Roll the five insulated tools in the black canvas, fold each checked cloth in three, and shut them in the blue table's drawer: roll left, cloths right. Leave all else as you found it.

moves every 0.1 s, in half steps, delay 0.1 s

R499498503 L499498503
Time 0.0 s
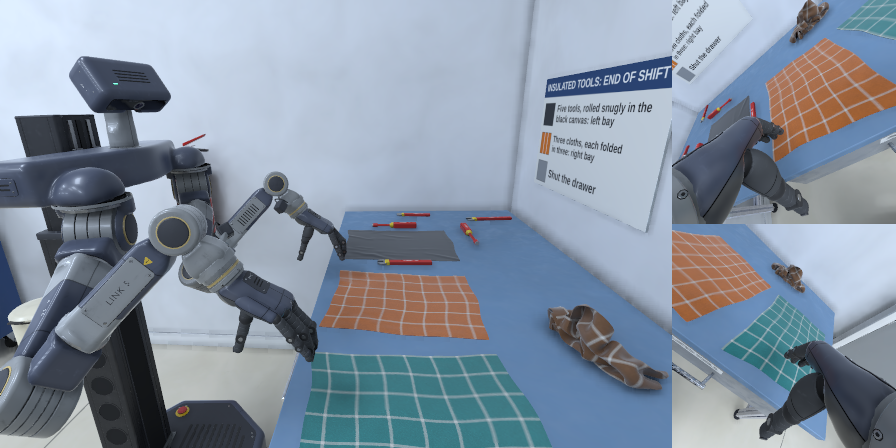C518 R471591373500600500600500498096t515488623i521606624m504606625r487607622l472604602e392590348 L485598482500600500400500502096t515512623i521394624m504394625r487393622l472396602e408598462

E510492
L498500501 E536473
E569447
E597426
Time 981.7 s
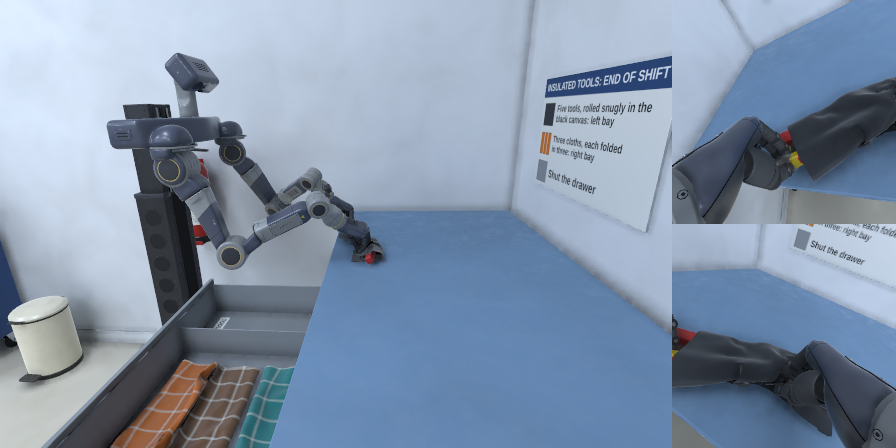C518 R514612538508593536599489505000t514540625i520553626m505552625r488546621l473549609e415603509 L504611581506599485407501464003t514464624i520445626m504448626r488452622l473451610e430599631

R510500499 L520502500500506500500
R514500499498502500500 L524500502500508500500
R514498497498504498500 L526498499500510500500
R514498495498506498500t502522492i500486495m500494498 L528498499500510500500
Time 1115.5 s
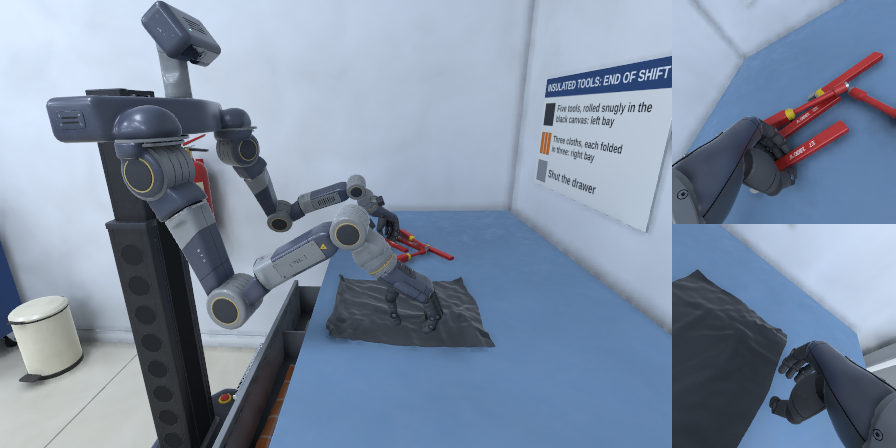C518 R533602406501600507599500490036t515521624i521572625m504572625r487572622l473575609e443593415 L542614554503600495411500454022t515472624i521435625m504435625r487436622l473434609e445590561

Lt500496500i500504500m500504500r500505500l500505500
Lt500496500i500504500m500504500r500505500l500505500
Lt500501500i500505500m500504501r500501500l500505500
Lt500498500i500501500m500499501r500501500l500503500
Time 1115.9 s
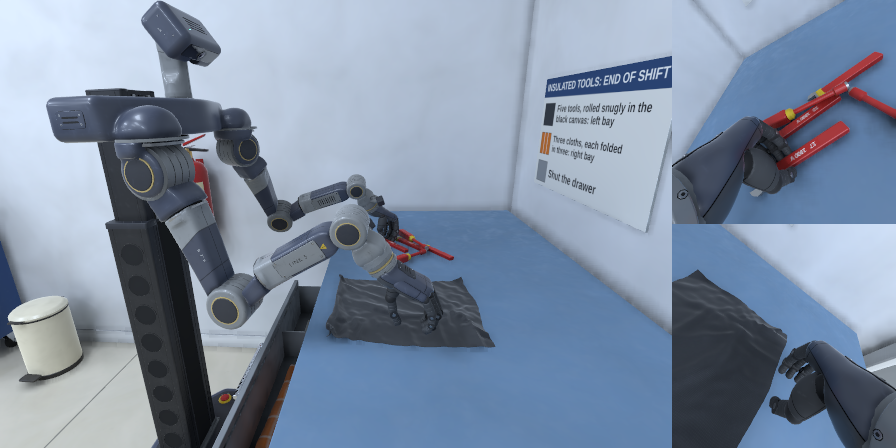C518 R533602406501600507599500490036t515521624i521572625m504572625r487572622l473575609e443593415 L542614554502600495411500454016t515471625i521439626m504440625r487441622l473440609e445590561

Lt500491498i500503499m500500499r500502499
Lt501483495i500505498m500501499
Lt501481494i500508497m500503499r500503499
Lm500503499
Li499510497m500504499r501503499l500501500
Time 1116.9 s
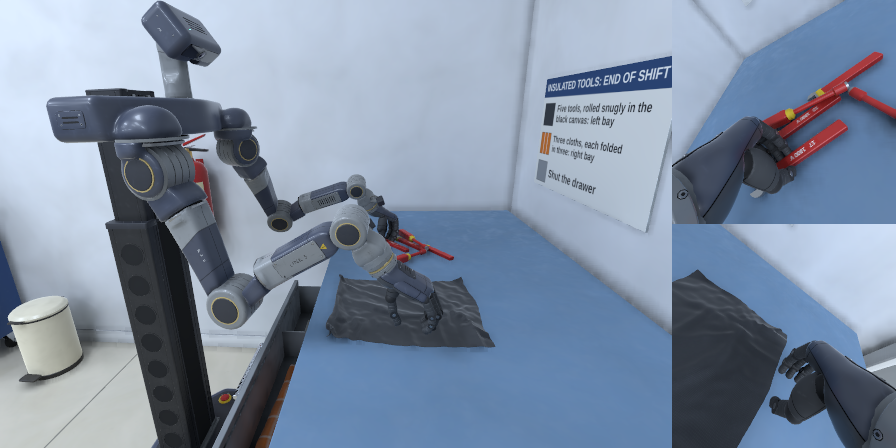C518 R533602406501600507599500490036t515521624i521572625m504572625r487572622l473575609e443593415 L542614554502600495411500454014t516469624i521440626m504440625r488441622l473443609e445590561

L498474498
L498468498
L498464500e516486515
L500466500e514486515
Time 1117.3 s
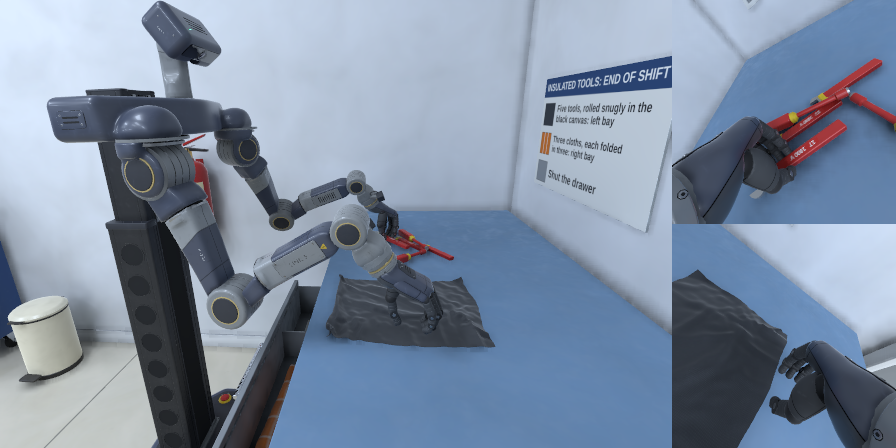C518 R533602406501600507599500490036t515521624i521572625m504572625r487572622l473575609e443593415 L542609554502600495412500453014t516469624i520439626m504440625r488441622l473443609e446589562

L498474500e511488511
L498480498
L498486500
L498490500
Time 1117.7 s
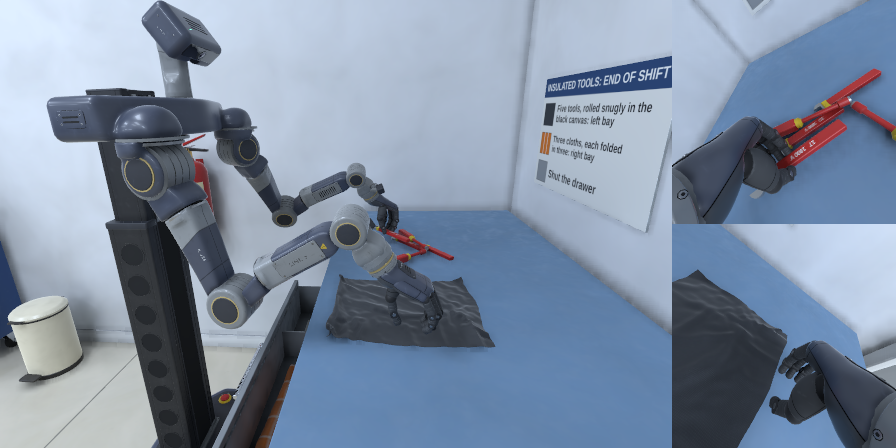C518 R533602406501600507599500490036t515521624i521572625m504572625r487572622l473575609e443593415 L542604554502600495412500453014t516469624i520439626m504440625r488441622l473443609e448586564

hold
hold
hold
R498498496 L499496490500502500500
R497498494 L500492478500504500500
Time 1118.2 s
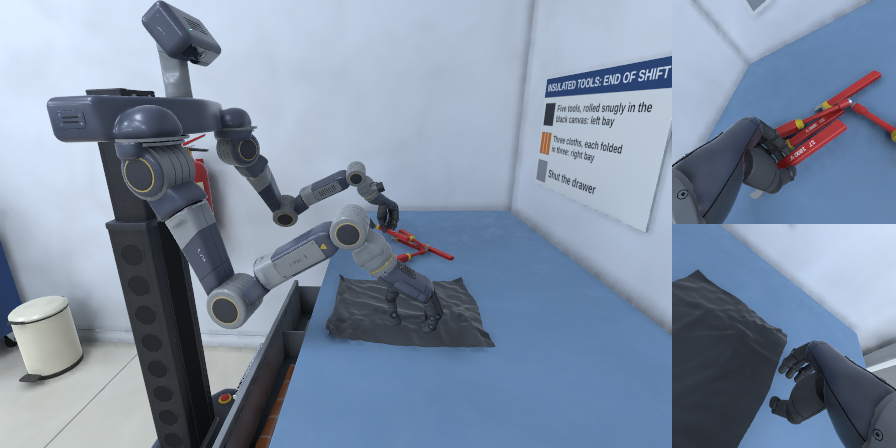C518 R533602406501600507599500490036t515521624i521572625m504572625r487572622l473575609e443593415 L542603554502600495411500453014t516469624i520439626m504440625r488441622l473443609e449586564

R497498490 L500488464500508500500
R495498486 L501486452500510500500
R492496483 L502484436500514500500
R492496479 L501484426500516498500t500483495m501505498r500502499
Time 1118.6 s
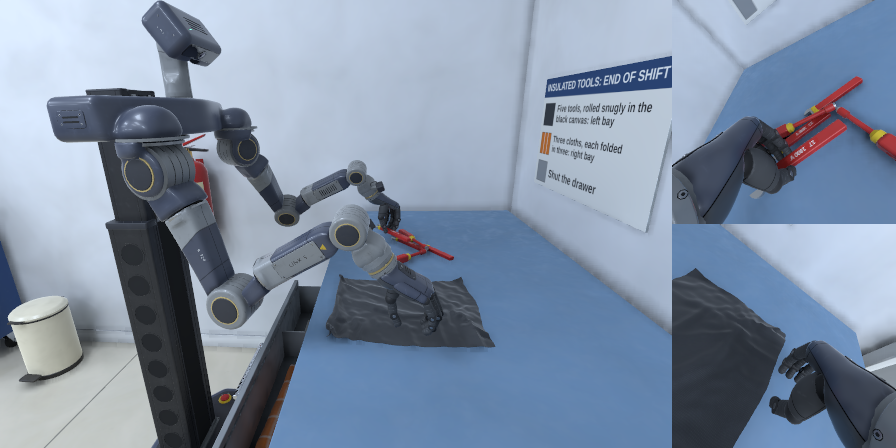C518 R533602404501600507599500490036t515521624i521572625m504572625r487572622l473575609e443593415 L543601547502600495409500458014t516469624i520439626m504440625r488441622l473443609e451585563

R494496478 L500486420500516498500e529492489
R494496480 L500490418500514500500e533488489
R494496478 L502492415500514500500
R494496478 L501496411500516500500
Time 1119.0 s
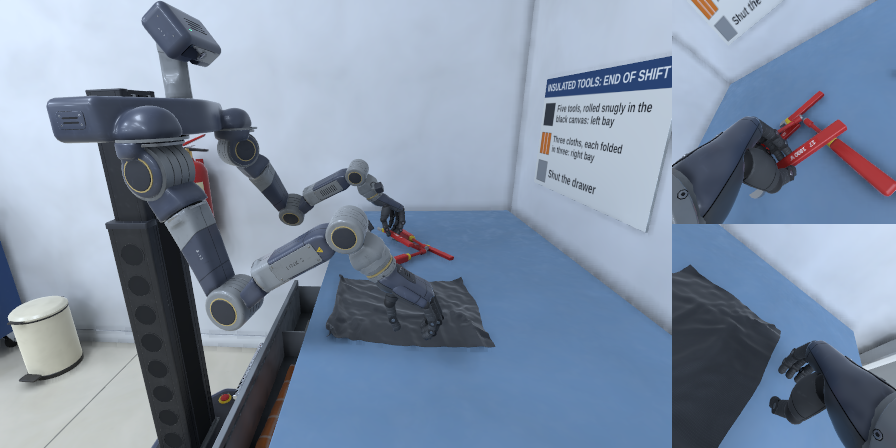C518 R532601400501600507599500490036t515521624i521572625m504572625r487572622l473575609e444593414 L543599530502600495405500469014t516469624i520439626m504440625r488441621l473443609e457584561

R494496478 L501500405500516500500
R492496477 L500500400500514500500
R491496475 L498500396500514500500e541484466
R493496475 L498502394498514500500e543482464
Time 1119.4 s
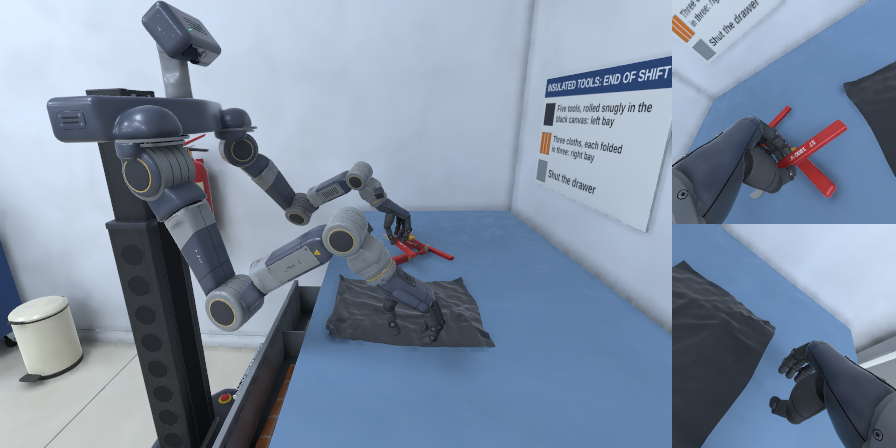C518 R531601395501600507599500490036t515521624i521572625m504572625r487572622l473575609e444593412 L544599509501600495402500480014t516469624i520439626m504440625r488441621l473443609e465582554

R494496477 L500502394498514498500e540482458
R494496478 L500502396500514498500e537482452
R494496480 L498502402500514500500e533480450
R494496482 L497502410498514500500t499483495i500511496r500501500e530482453
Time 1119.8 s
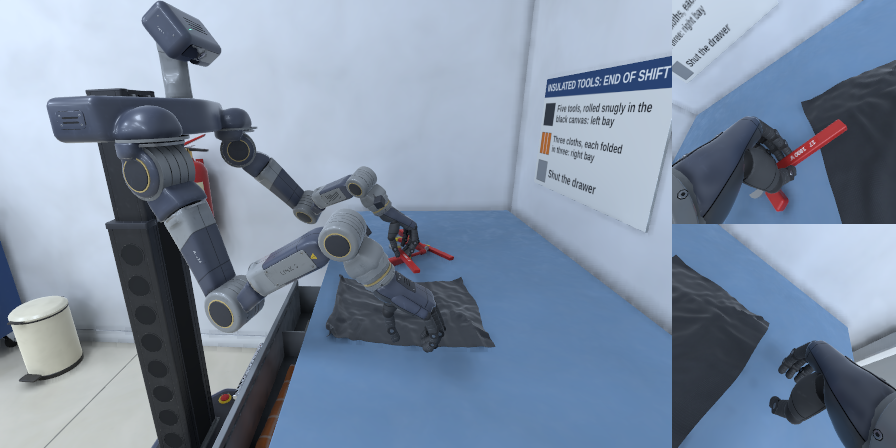C518 R530600389501600507599500490036t515521624i521572625m504572625r487572622l473575609e444592410 L544600485500600495400500491014t516469624i520439626m504440625r488441621l473443609e473578545

R495498486 L498502420498514498500e524484457
R495498490 L497504428500512498500e520484460
R497498492 L496508434500510500500
R497498492 L496508438
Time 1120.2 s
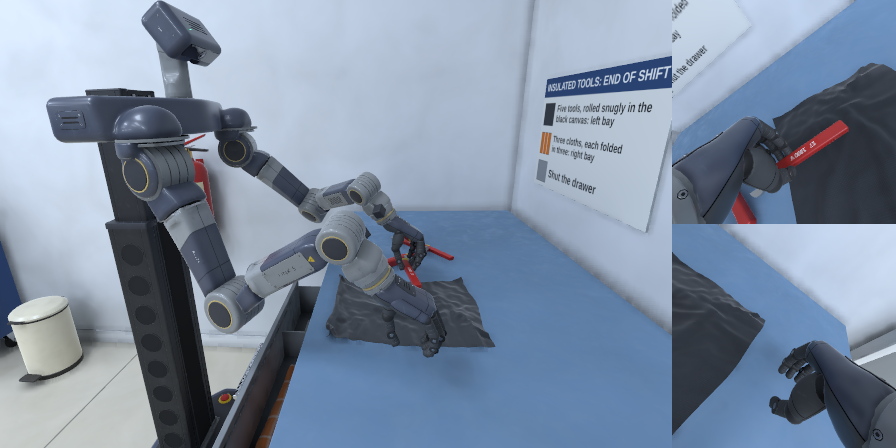C518 R529600386501600507599500490036t515521624i521572625m504572625r487572622l473575609e445592409 L544601467500600495400500501014t515469625i521440625m504440625r487441622l473443609e479574535

R497498494 L496510444498504500500
R498498496 L499512448498506498500
R498498496 L497516452500506498500
R498498496 L496516456500506500500
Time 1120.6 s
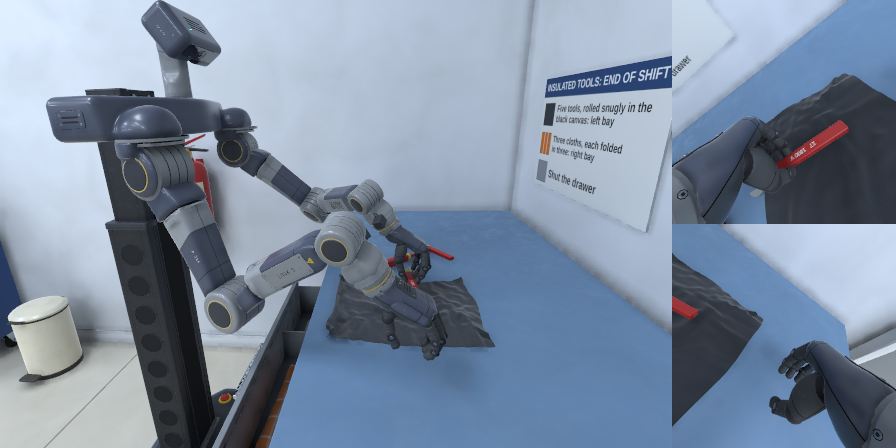C518 R529600384501600507599500490036t515521624i521572625m504572625r487572622l473575609e445591409 L543604454499600495400500506014t515469625i521440625m504440625r487441622l473443609e481572526

L496514464
R498498500 L497512474498504498500
L496508484
L497506492500502500500
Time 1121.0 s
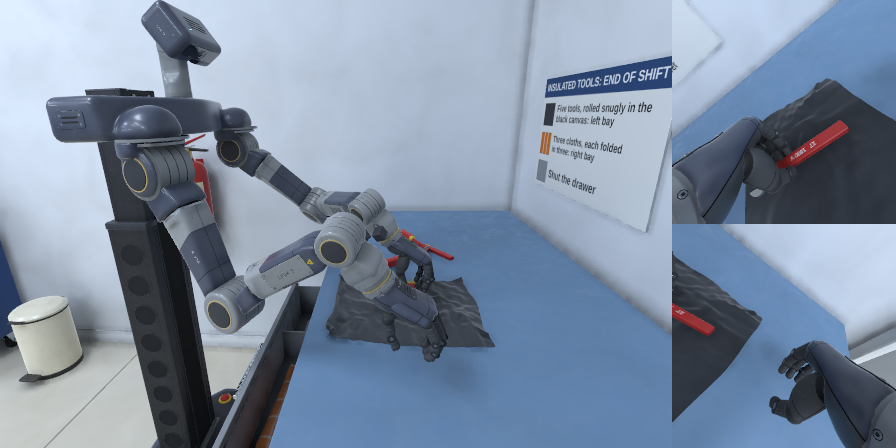C518 R529600384501600507599500490036t515521624i521572625m504572625r487572622l473575609e445591409 L543608445499600495400500509014t515469625i521440625m504440625r487441622l473443609e481571520

L498502496
hold
hold
hold
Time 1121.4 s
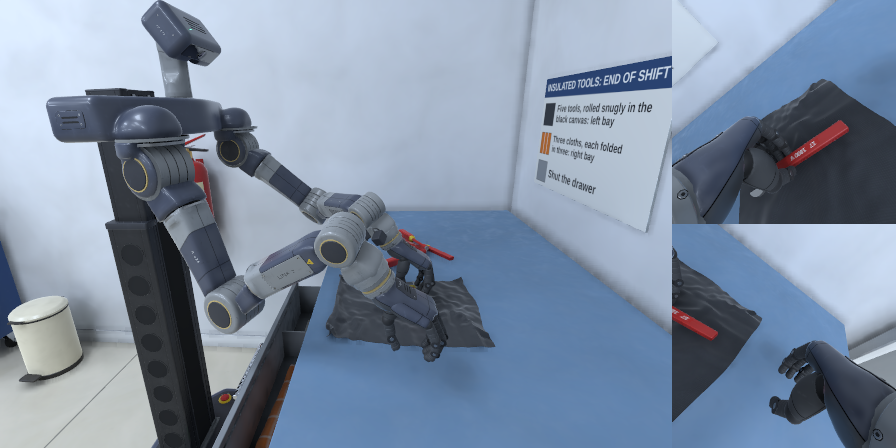C518 R529600384501600507599500490036t515521624i521572625m504572625r487572622l473575609e445591409 L543609444499600495401500510014t515469625i521440625m504440625r487441622l473443609e481571519

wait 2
L498498504
R498496504 Lt501483495i499510497r500502499
L498496504
R498498502
hold
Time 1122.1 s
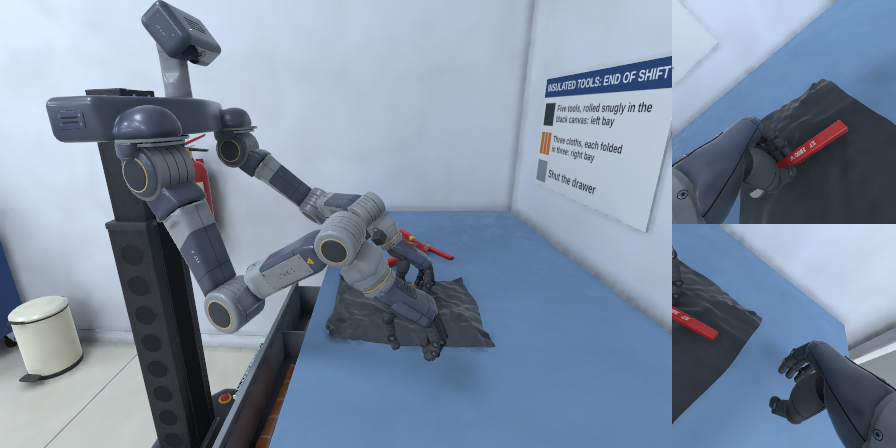C518 R529600384501600507599500490036t515521624i521572625m504572625r487572622l473575609e445591409 L543609444499600495401500510014t515469625i521440626m504440625r487441622l473443609e481571519

L498500502
L500506502500502500500
L500514500
L500516500500504500500
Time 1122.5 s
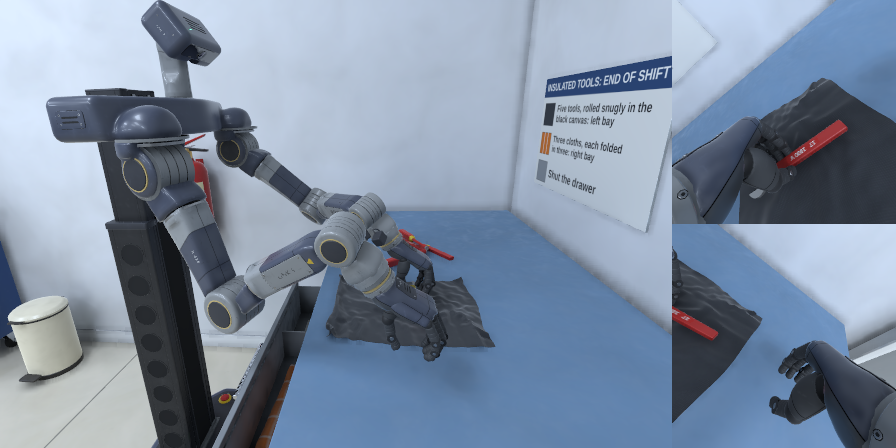C518 R529600384501600507599500490036t515521624i521572625m504572625r487572622l473575609e445591409 L543610444499600495401500511014t516469625i520440626m504440625r487441621l473443609e481571520

L498514500e500500504
L498508502e502498504
hold
hold
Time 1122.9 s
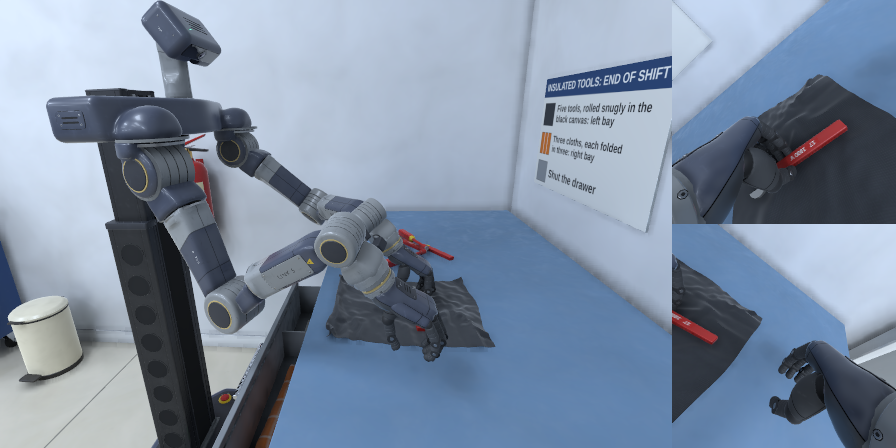C518 R529600384501600507599500490036t515521624i521572625m504572625r487572622l473575609e445591409 L543613444499600495401500512014t516469625i520440626m504440625r487441621l473443609e481571520

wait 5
Lt500485495i500510496r500501500
Lt500489496i500508497m500503498
Lt500496499i500502499m500501499r500501500
Lt500501500i500498500m500499500r500499500l500499500
Lt500502500i500497500m500498500r500498500l500497500
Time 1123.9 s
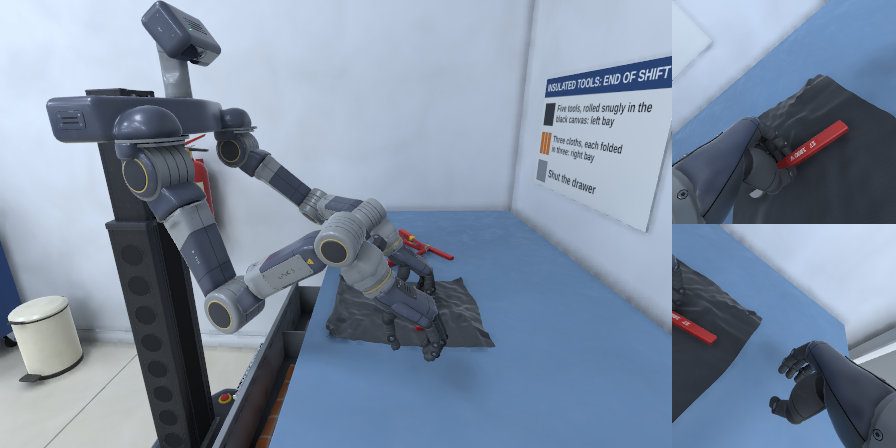C518 R529600384501600507599500490036t515521624i521572625m504572625r487572622l473575609e445591409 L543613444499600495401500512015t515470624i521440625m504440625r487441622l473443609e481571520

Lt500501500i500499500l500498500
Lt500501500i500498500m500498500r500497500l500497500
Lt500501500i500497500m500497500r500495500l500495500
Ll500493500
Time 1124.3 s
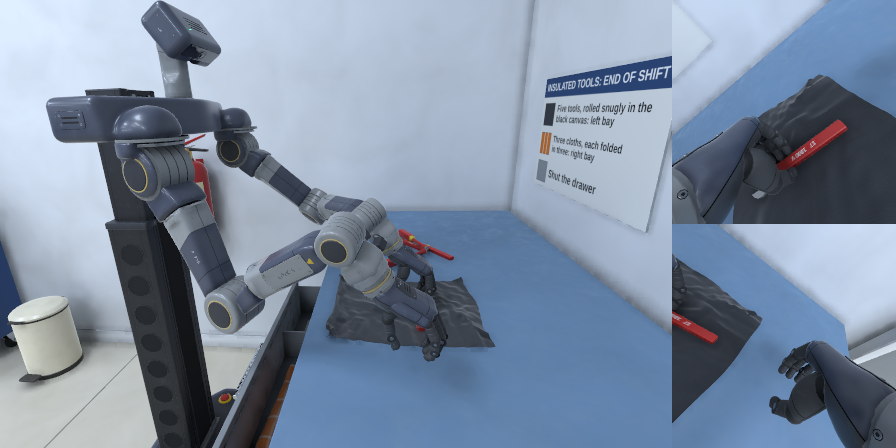C518 R529600384501600507599500490036t515521624i521572625m504572625r487572622l473575609e445591409 L543613444499600495401500512019t515472625i521437626m504438625r487439622l473440609e481571520

Lt500502500i500497500m500496500r500496500l500492500
hold
hold
hold
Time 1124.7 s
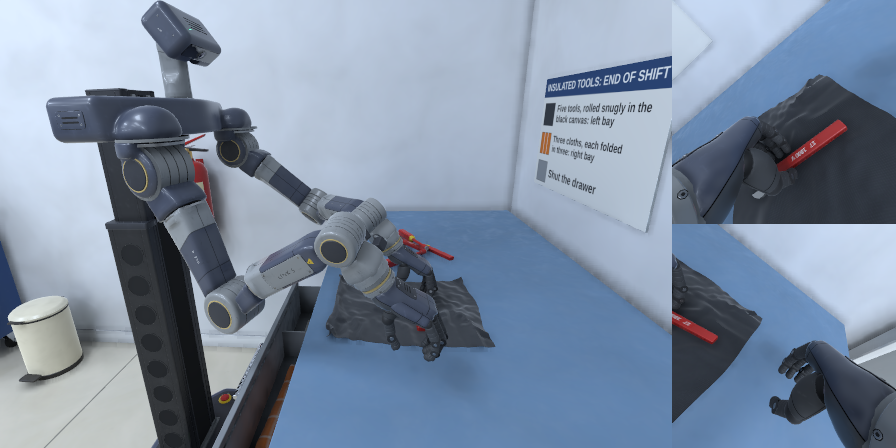C518 R529600384501600507599500490036t515521624i521572625m504572625r487572622l473575609e445591409 L543613444499600495401500512025t515473624i521433626m504433625r487433622l473431609e481571520

Lt500502500i500498500m500498501r500497500l499497500
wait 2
Lm500499500
Lt500502500i500498500m500498500r501499500l500499500
L498496502
L498492502t500502500i500498500m500498500r500498500l500498500
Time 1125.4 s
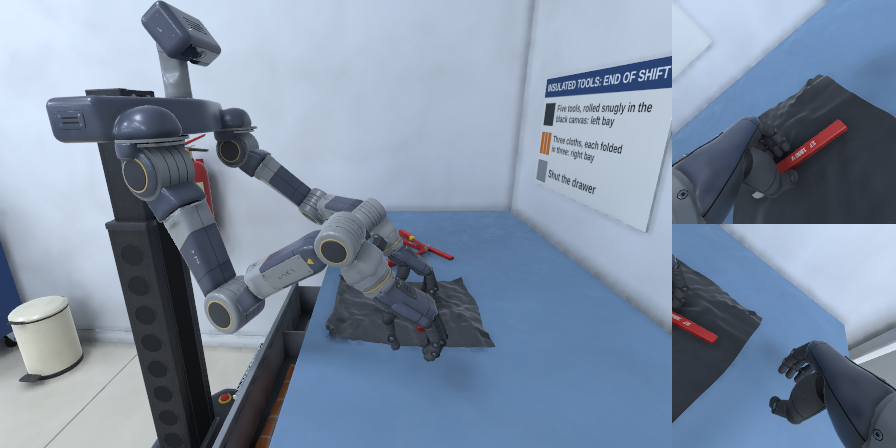C518 R529600384501600507599500490036t515521624i521572625m504572625r487572622l473575609e445591409 L543613444499600495401500512031t515476624i521430626m504430626r488430622l472428609e481571520

L498480502
L498468504500498498500t500502500i500499500
L499462506500496498500r500499500l500499500
L499462506i500499500m500499500l500499500
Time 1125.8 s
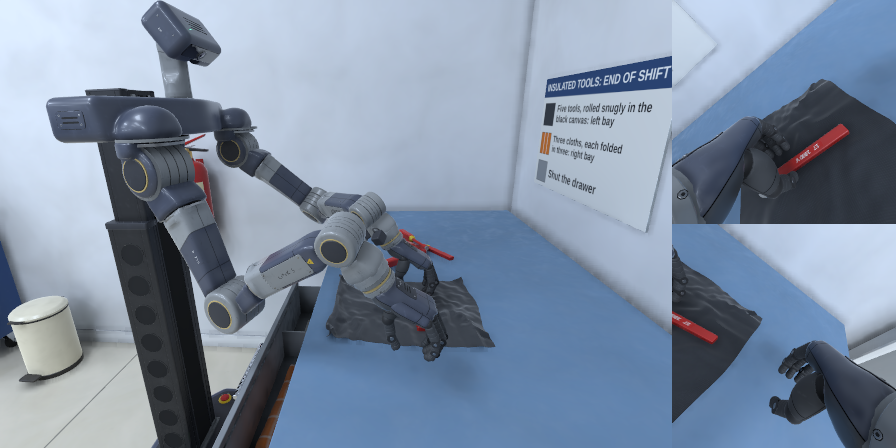C518 R529600384501600507599500490036t515521624i521572625m504572625r487572622l473575609e445591409 L543608444500600495401500511035t515478624i521428626m504428626r487428622l472426609e482571520

L499468512500496500500
L500476520500494500500t500501500r500499500l500499500
L502480538500494500500
L504482556500494500500i500499500m500499500
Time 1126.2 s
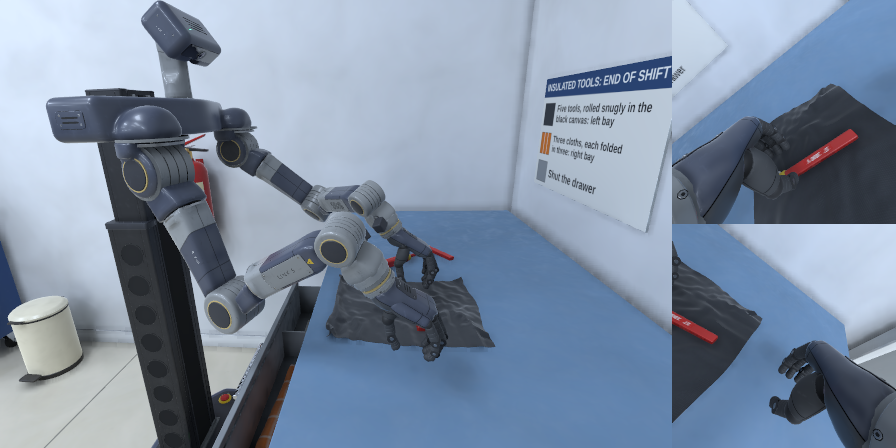C518 R529600384501600507599500490036t515521624i521572625m504572625r487572622l473575609e445591409 L544602447500600495400501508036t515479624i521428626m504428626r487427622l472425609e483569521

L505484574500492500500e497508551
L507484588500492502500t500501500r500499500l500499500
L508486600500492502500
L510486605500492500500
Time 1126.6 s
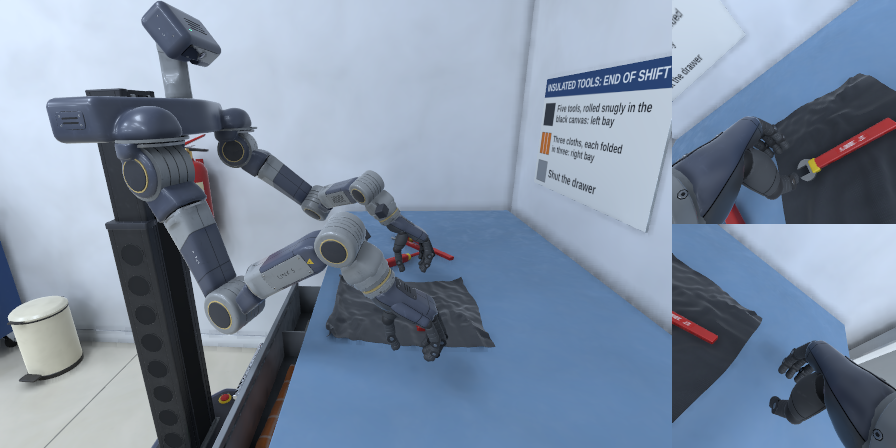C518 R529600384501600507599500490036t515521624i521572625m504572625r487572622l473575609e445591409 L546598464500600495400500502038t515480624i521427626m504427626r487426622l473424609e482571531

L511488609500492500500
L509490610500492500500t500501500i500499500m500499500e474512561
L508494604500492500500e475508557
L510496598500494500500e474508547
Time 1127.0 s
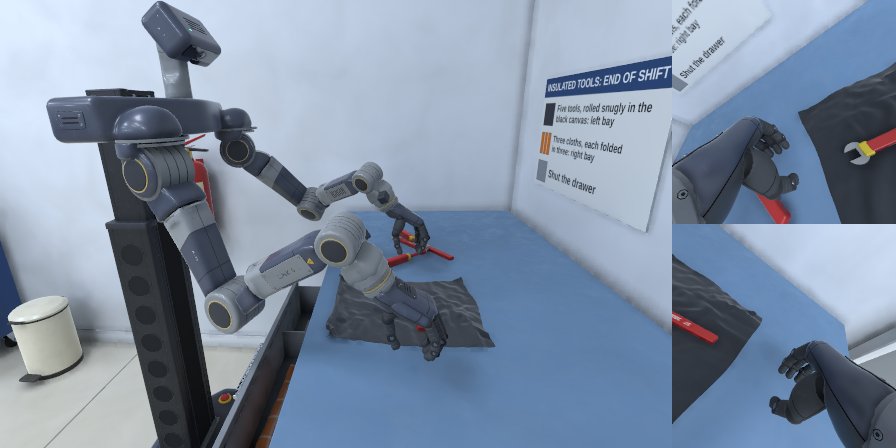C518 R529600384501600507599500490036t515521624i521572625m504572625r487572622l473575609e445591409 L548596488501600494400501496039t515480624i521426626m504426626r487426622l473424609e476576545

L509498590500494500500e476506539
L508498584500492500500r500499500l500499500
L508498580500492500500
L508498578500492500500
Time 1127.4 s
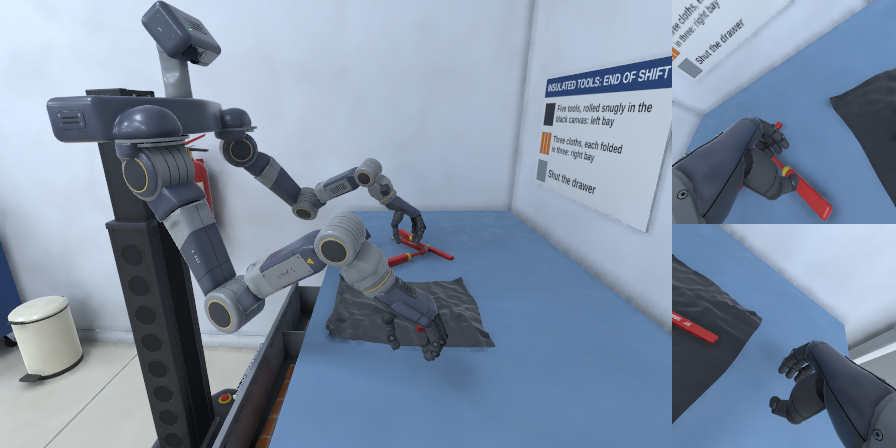C518 R529600384501600507599500490036t515521624i521572625m504572625r487572622l473575609e445591409 L550596508501600494400500490040t515481624i521426626m504426626r487425622l473423609e470577554

L507500576502492500500
L507500576502492500500
L507500576500492500500e484496526
L505502576500494500500e487494527
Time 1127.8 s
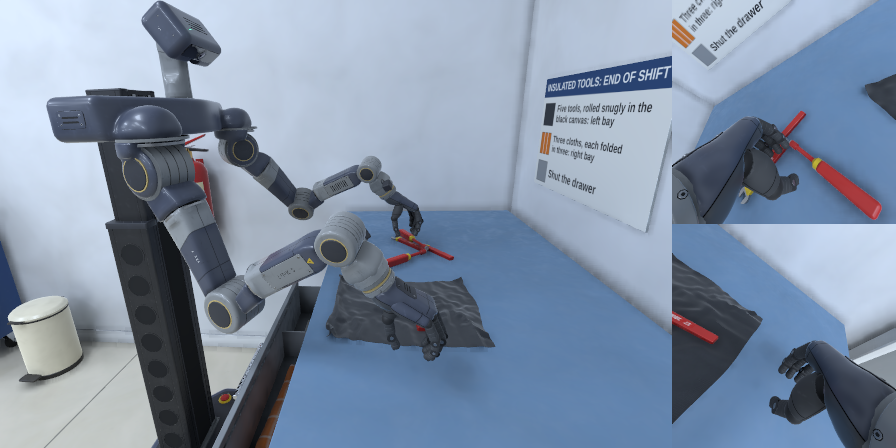C518 R529600384501600507599500490036t515521624i521572625m504572625r487572622l473575609e445591409 L553596524501600495401500484040t515481624i521426626m504426626r487425622l473423609e465579559

L507502576500494500500
L507502574500492500500t500501500i500499500m500499500l500499500
R498498500 L507502572500492500500
L507504570500492500500
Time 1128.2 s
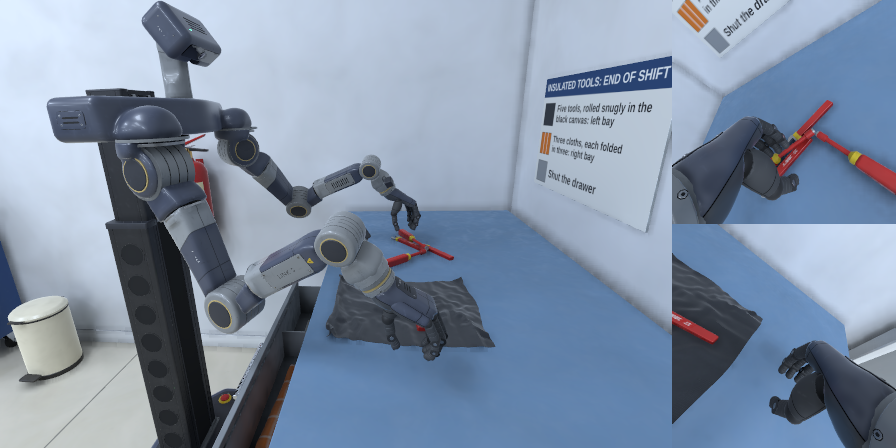C518 R529600384501600507599500490036t515521624i521572625m504572625r487572622l473575609e445591409 L555597541501600495402500479041t515481624i521425626m504425626r487425622l473422609e462578565

L506504562500494500500
L503504552500494500500
L502504536
L500502522502498500500
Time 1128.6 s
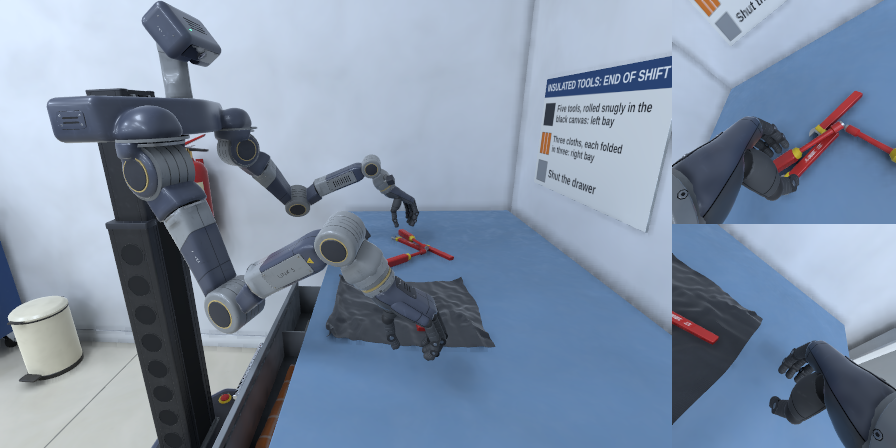C518 R529600384501600507599500490036t515521624i521572625m504572625r487572622l473575609e445591409 L556598554501600494403500475042t515481624i521425626m504425626r487425622l473422609e460578567

L499500512
hold
hold
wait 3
L500498496
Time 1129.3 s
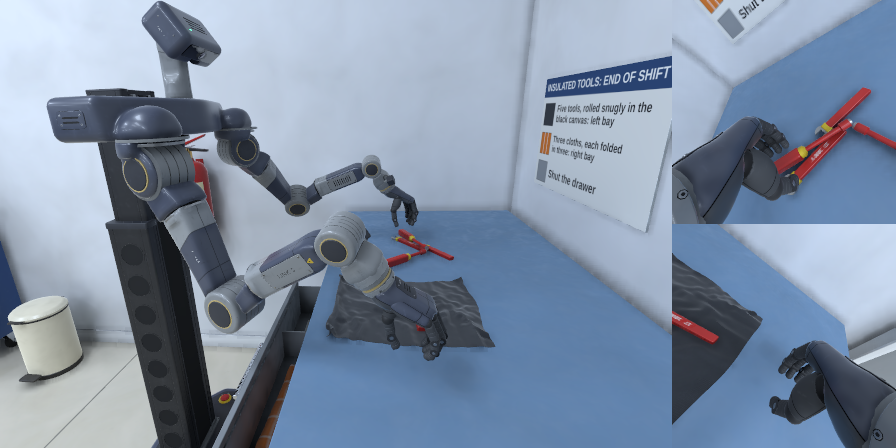C518 R529600384501600507599500490036t515521624i521572625m504572625r487572622l473575609e445591409 L556598556501600495403500474042t515481624i521425626m504425626r487425622l473422609e459577568

hold
L498498498
hold
hold
L501504508i500501500l500501500
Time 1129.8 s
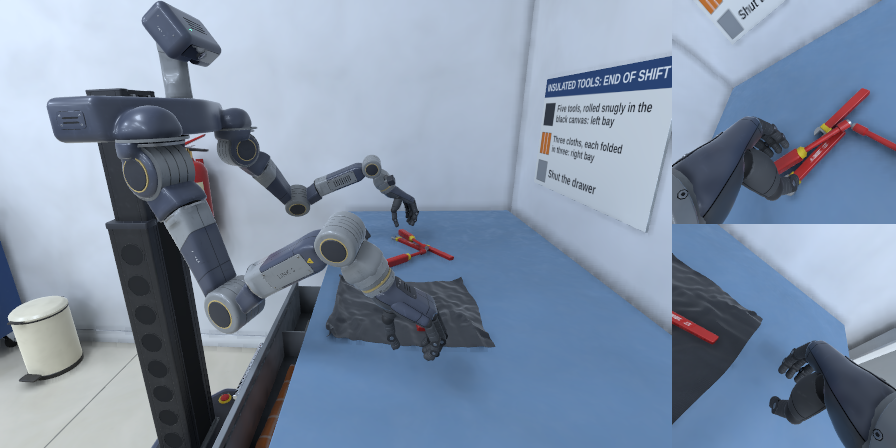C518 R529600384501600507599500490036t515521624i521572625m504572625r487572622l473575609e445591409 L557598556501600495403500474042t515481624i521425626m504425626r487425622l473422609e460577568

L506508516t501499500m500501500r500501500l500502500e501494506
L511514525500498498500t501494499i500504499m500503499e501492508
L513520531t500497500i500503500m500504500r500503500l500503500
L513524529t500496500i500503500m500502500
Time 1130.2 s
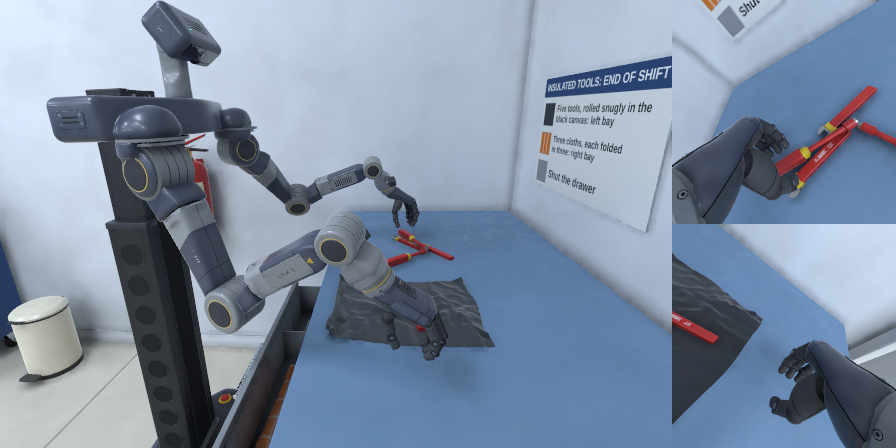C518 R529600384501600507599500490036t515521624i521572625m504572625r487572622l473575609e445591409 L558600559501600495404500474038t515480624i521427625m504426626r487425622l473424609e459577569

L510524523t500500501i500501500m500501500
L505524512
L498524502t500501500
L498522498
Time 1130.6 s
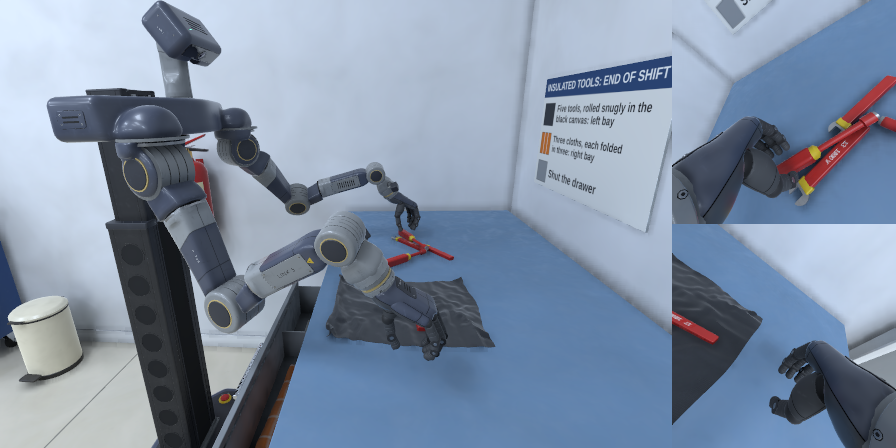C518 R529600384501600507599500490036t515521624i521572625m504572625r487572622l473575609e445591409 L561606564502600495404500473034t515477625i521429625m504428625r487428622l473426609e459577569

L498520498
L498516498
L498512500
L498508500
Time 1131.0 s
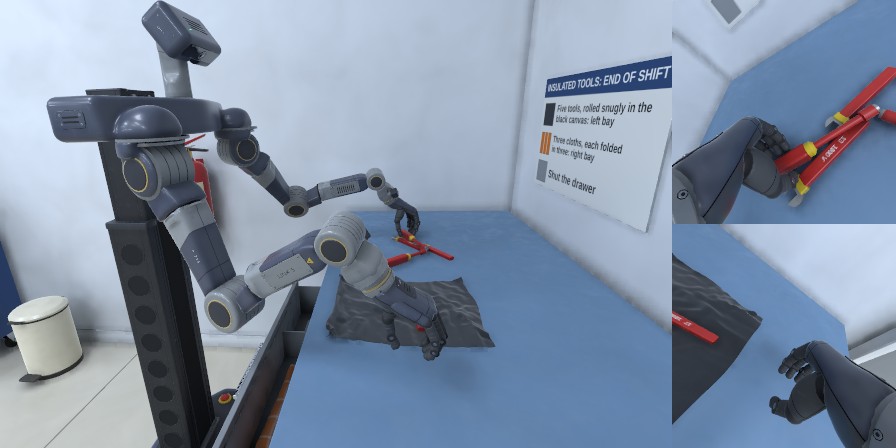C518 R529600384501600507599500490036t515521624i521572625m504572625r487572622l473575609e445591409 L561611564502600495404500473034t515478624i521429625m504428625r487428622l473426609e458578568

L498510500
hold
hold
Lt500496500i500504500m500505500r500506500l500505500
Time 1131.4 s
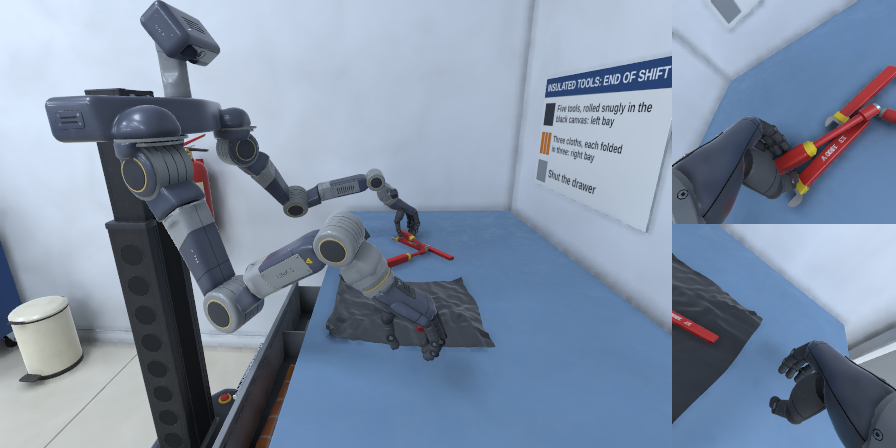C518 R529600384501600507599500490036t515521624i521572625m504572625r487572622l473575609e445591409 L561611564502600495404500473034t515478624i521429625m504428625r487428622l473426609e458578568

hold
Li500504500m500505500r500506500l500505500
Lt500495500i500504500m500505500r500506500l500505500
L498510500i500504500m500505500r500506500l500505500
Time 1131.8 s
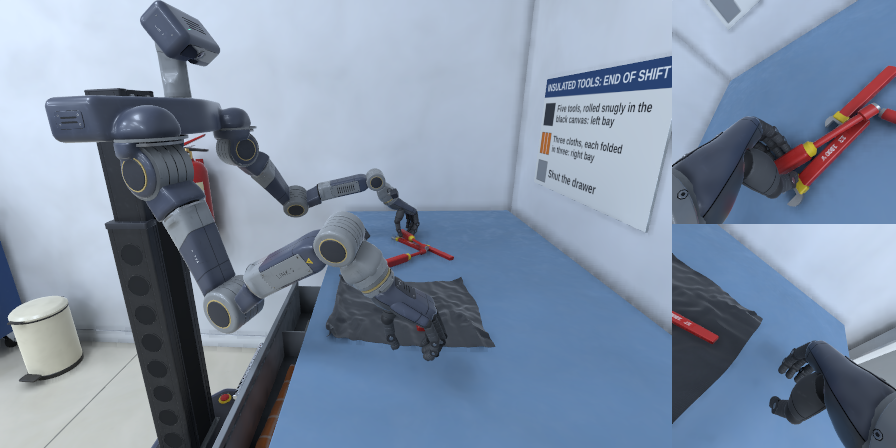C518 R529600384501600507599500490036t515521624i521572625m504572625r487572622l473575609e445591409 L561611564502600495404500473029t515477624i521434625m504434626r487434622l473432609e459578568

Lt500494500i500504500m500506500r500506500l500505500
Lt500493500i500505500m500506500r500506499l500505500
Li500505500m500506499r500506499l500505500
Lt500494499i500505500m500500499r500506500l500505500
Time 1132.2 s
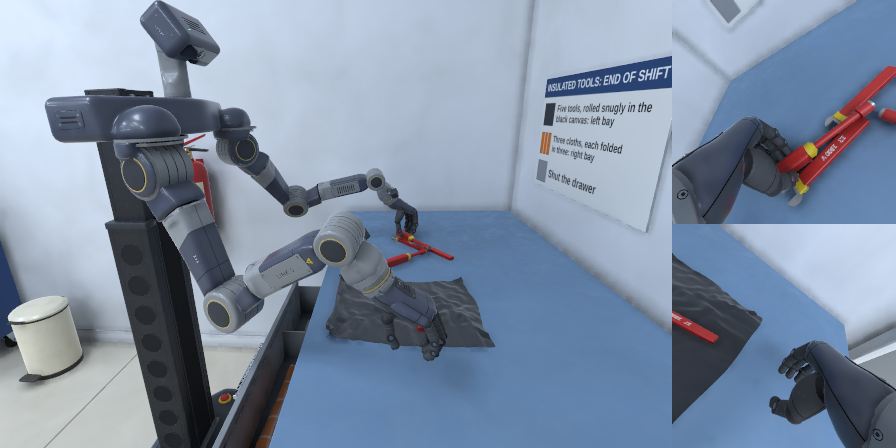C518 R529600384501600507599500490036t515521624i521572625m504572625r487572622l473575609e445591409 L561611564502600495404500473022t515477625i521439625m504441626r487442622l473438609e459578568

Lt500491498i500501499m500502499r501500500l500505500
Lt501484496i500504498m500503499r501502499
Lt501478494i500507497m500505498r500503499
Lt501478494i499508497m500505498r500503499
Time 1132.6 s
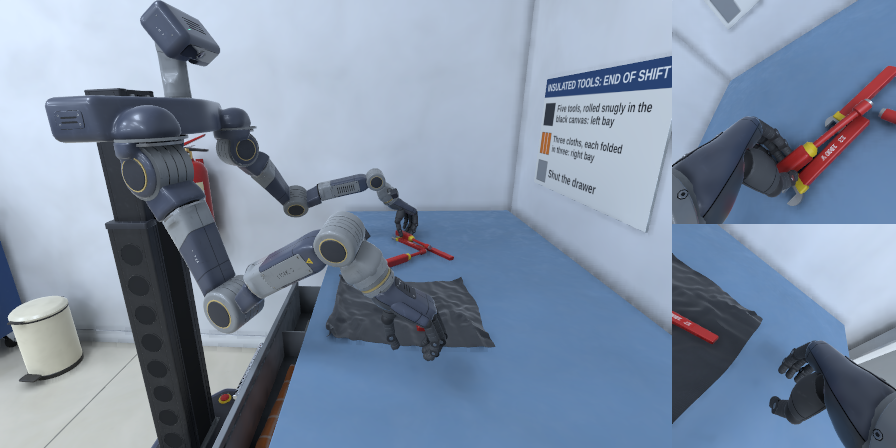C518 R529600384501600507599500490036t515521624i521572625m504572625r487572622l473575609e445591409 L561611564501600495404500473020t516475625i521440625m504441625r488443622l473444609e459578568

Li499509497m500506498
Lr501504499
Lr501503499
hold
L498508500
L498506500
L498502500
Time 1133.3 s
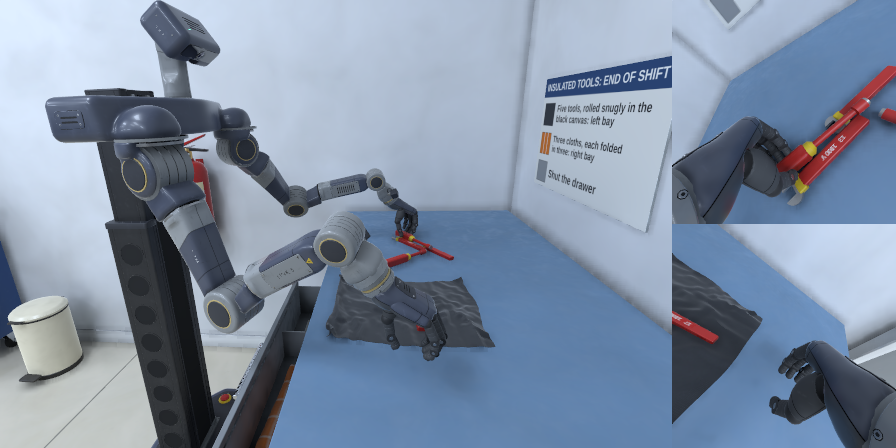C518 R529600384501600507599500490036t515521624i521572625m504572625r487572622l473575609e445591409 L561611564501600495404500474019t516475625i520440625m503442625r488444622l473444609e459578568

L498498500
L498492500
L498484500
L498478498
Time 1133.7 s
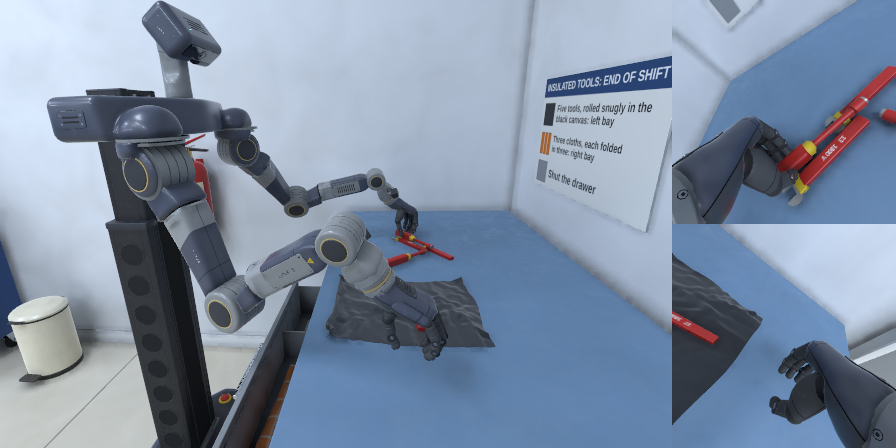C518 R529600384501600507599500490036t515521624i521572625m504572625r487572622l473575609e445591409 L561610564501600495404500473019t516474625i520439625m503442626r488444622l473444609e458578568

L496478498t499480495m501506497
L498480498
L498484500
L498488500
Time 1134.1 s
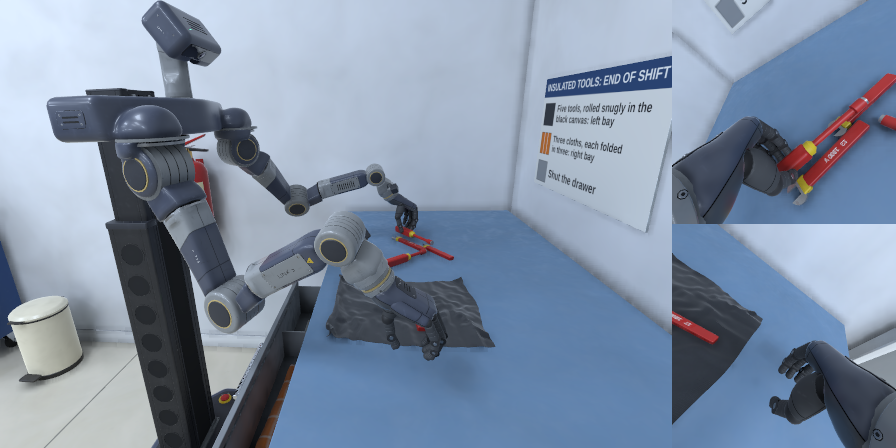C518 R529600384501600507599500490036t515521624i521572625m504572625r487572622l473575609e445591409 L561606564502600495404500473019t516474625i520439625m504442625r488444622l473444609e459577568

L498490500
L498492500
hold
hold
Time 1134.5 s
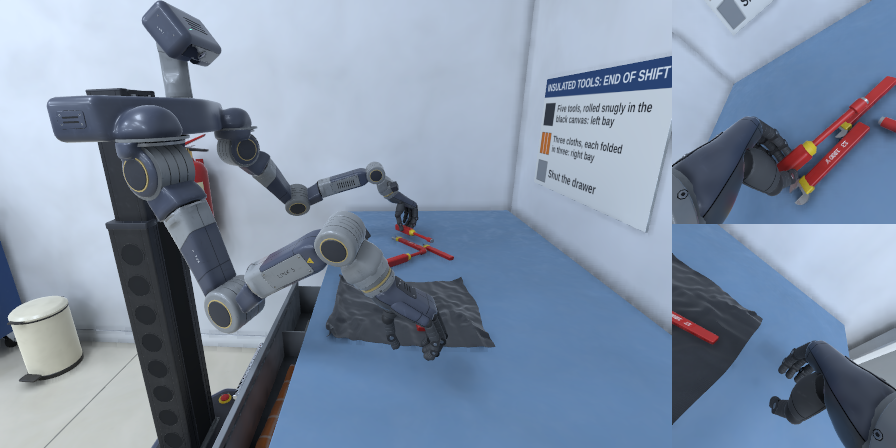C518 R529600384501600507599500490036t515521624i521572625m504572625r487572622l473575609e445591409 L561605564502600495404500473019t516474625i520439625m504442625r488444622l473444609e459577569

hold
L499496492
L498492482500502500500
L497488470500504500500
L498484460500506500500e512494499
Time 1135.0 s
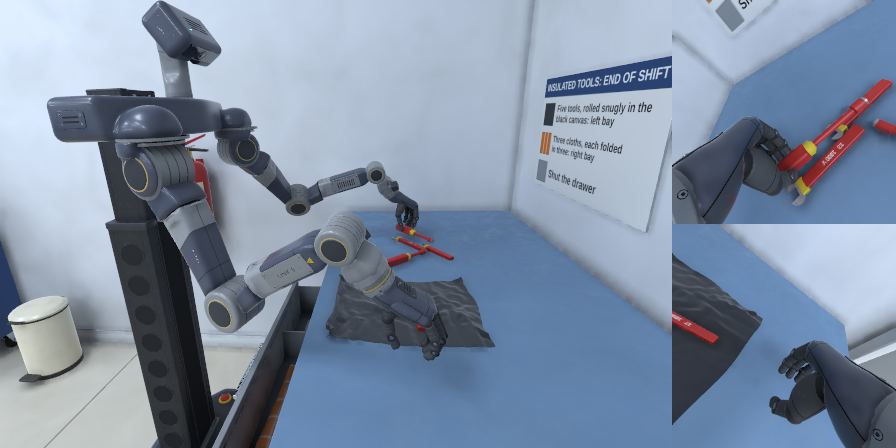C518 R529600384501600507599500490036t515521624i521572625m504572625r487572622l473575609e445591409 L561604561502600495403500474019t516474625i520439625m504442625r488444622l473444609e460577568

L499482448500506500500e516492496
L498482440500508500500
L497488432502510502500t498481494i500509497
L497494430502510500500
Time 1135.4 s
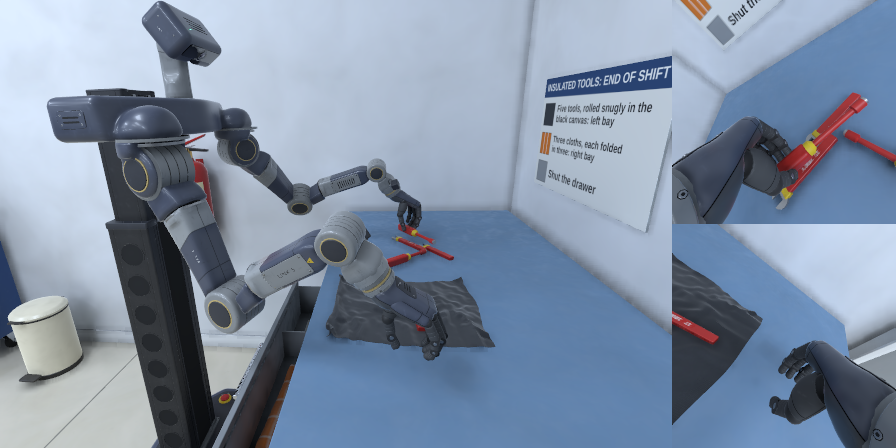C518 R529600384501600507599500490036t515521624i521572625m504572625r487572622l473575609e445591409 L561601550501600495402500480019t516474625i520439625m504442625r488444622l473444609e462576567

L497496424500510500500
L496498418500510500500
L495498412502512500500e522496478
L495500408502512500500e524492478
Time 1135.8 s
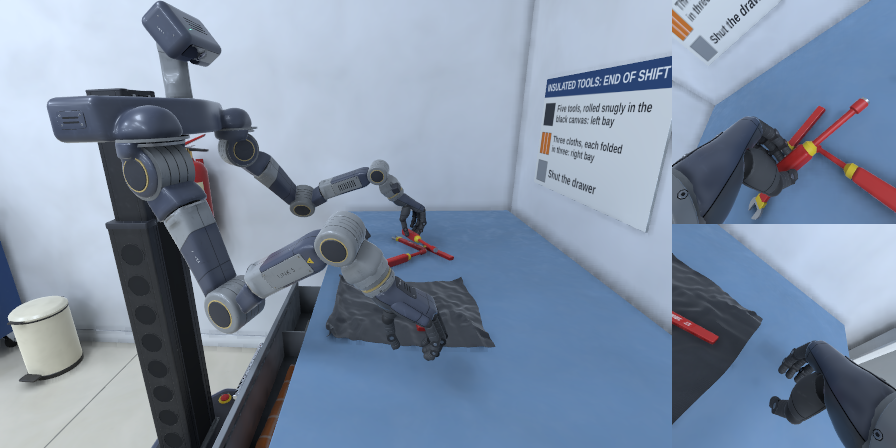C518 R529600384501600507599500490036t515521624i521572625m504572625r487572622l473575609e445591409 L560601532501600496401500487019t516474625i521439625m504441625r488444622l473444609e466577562

L495498406500512500500
L495498404500512500500
L494498402500512500500
L494498402500510500500
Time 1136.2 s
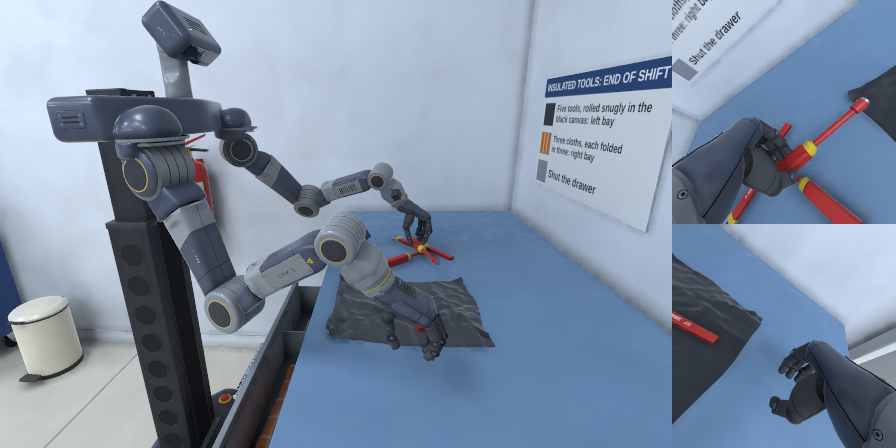C518 R529600384501600507599500490036t515521624i521572625m504572625r487572622l473575609e445591409 L560601511500600497400500497019t516474625i521439625m504441625r488444622l473444609e471575556

L494498402500510500500e532484459
L495498404502512498500e532482459
L495498406502512498500e530482455
L495498410500512500500
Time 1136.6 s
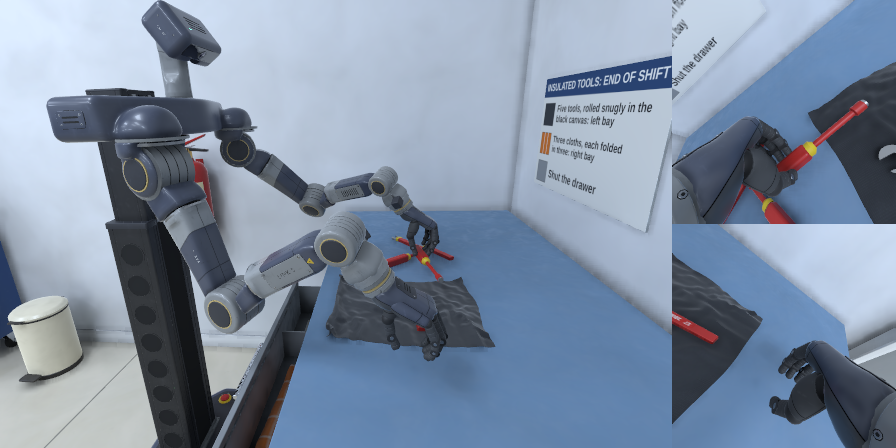C518 R529600384501600507599500490036t515521624i521572625m504572625r487572622l473575609e445591409 L559601490500600498400500505019t515474625i521439625m504442625r488444622l473444609e478573547

L494498414500512500500
L494498420500512500500
L495498426500512500500
L495498432500512498500
